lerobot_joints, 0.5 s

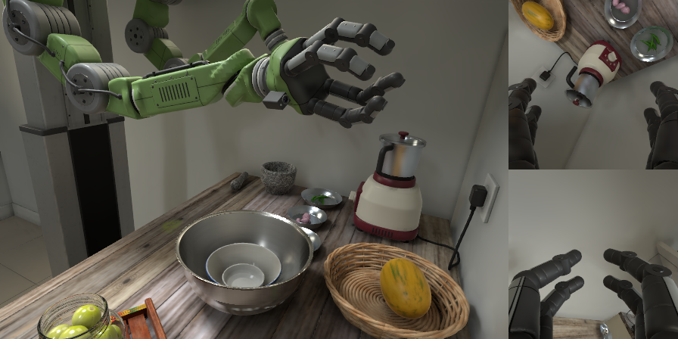R joints -6 11 29 64 92 39 -77, 777 -263 444, 89 -45 9, -35 -55 76, 25, tips 18 -21 146, 18 20 147, -18 20 147, -18 -20 147. L joints 4 -24 65 91 142 115 92, 555 228 372, 61 4 -79, -56 73 -39, 126, tips 18 74 147, 18 -74 147, -18 -74 147, -18 74 147. Torso joints 830. Camera 816 -614 457, -41 84 -34, 89 45 4
{"right_j1.pos": -5.8, "right_j2.pos": 11.4, "right_j3.pos": 28.9, "right_j4.pos": 63.5, "right_j5.pos": 91.7, "right_j6.pos": 38.9, "right_j7.pos": -76.8, "right_grip.pos": 19, "right_thumb_x.pos": 18.4, "right_thumb_y.pos": -20.6, "right_thumb_z.pos": 146.4, "right_index_x.pos": 18.4, "right_index_y.pos": 20.0, "right_index_z.pos": 146.7, "right_middle_x.pos": -18.4, "right_middle_y.pos": 20.0, "right_middle_z.pos": 146.7, "right_ring_x.pos": -18.4, "right_ring_y.pos": -19.9, "right_ring_z.pos": 146.7, "left_j1.pos": 3.7, "left_j2.pos": -24.5, "left_j3.pos": 64.7, "left_j4.pos": 91.1, "left_j5.pos": 142.0, "left_j6.pos": 114.6, "left_j7.pos": 92.3, "left_grip.pos": 100, "left_thumb_x.pos": 18.4, "left_thumb_y.pos": 74.0, "left_thumb_z.pos": 146.6, "left_index_x.pos": 18.4, "left_index_y.pos": -74.1, "left_index_z.pos": 146.5, "left_middle_x.pos": -18.4, "left_middle_y.pos": -74.1, "left_middle_z.pos": 146.5, "left_ring_x.pos": -18.4, "left_ring_y.pos": 74.1, "left_ring_z.pos": 146.5, "t1.pos": 829.8}

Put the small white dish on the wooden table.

{"right_j1.pos": -5.6, "right_j2.pos": 10.8, "right_j3.pos": 29.8, "right_j4.pos": 62.2, "right_j5.pos": 83.4, "right_j6.pos": 2.1, "right_j7.pos": -54.8, "right_grip.pos": 19, "right_thumb_x.pos": 18.4, "right_thumb_y.pos": -20.7, "right_thumb_z.pos": 147.1, "right_index_x.pos": 18.4, "right_index_y.pos": 20.3, "right_index_z.pos": 146.8, "right_middle_x.pos": -18.4, "right_middle_y.pos": 20.3, "right_middle_z.pos": 146.8, "right_ring_x.pos": -18.4, "right_ring_y.pos": -20.2, "right_ring_z.pos": 146.8, "left_j1.pos": 3.7, "left_j2.pos": -22.9, "left_j3.pos": 61.8, "left_j4.pos": 93.0, "left_j5.pos": 141.6, "left_j6.pos": 115.4, "left_j7.pos": 91.9, "left_grip.pos": 100, "left_thumb_x.pos": 18.4, "left_thumb_y.pos": 74.0, "left_thumb_z.pos": 146.6, "left_index_x.pos": 18.4, "left_index_y.pos": -74.1, "left_index_z.pos": 146.5, "left_middle_x.pos": -18.4, "left_middle_y.pos": -74.1, "left_middle_z.pos": 146.5, "left_ring_x.pos": -18.4, "left_ring_y.pos": 74.1, "left_ring_z.pos": 146.5, "t1.pos": 831.5}
